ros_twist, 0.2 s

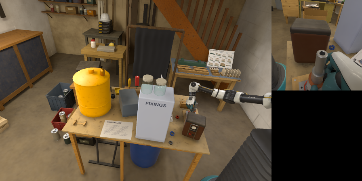R 367 -494 111, -34 37 -87, 67 74 4, 24, tips 17 20 107, 16 73 108, 6 45 65, -10 42 58, -22 41 53. Base. Camera 941 548 1038, -2 -82 -57, -100 -2 5

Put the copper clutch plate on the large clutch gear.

twist: {linear: {x: -0.001, y: -0.006, z: -0.075}, angular: {x: 0.00, y: 0.00, z: 0.00}}
gripper: {position: 0.009}
thumb: {thumb_x: -0.005, thumb_y: 0.009, thumb_z: -0.004}
index: {index_x: -0.001, index_y: -0.005, index_z: -0.002}
middle: {middle_x: 0.000, middle_y: 0.000, middle_z: -0.006}
ring: {ring_x: 0.000, ring_y: 0.000, ring_z: -0.005}
little: {little_x: 0.001, little_y: 0.005, little_z: -0.001}
cmd_vel: {linear: {x: 0.000, y: 0.000}, angular: {z: 0.00}}
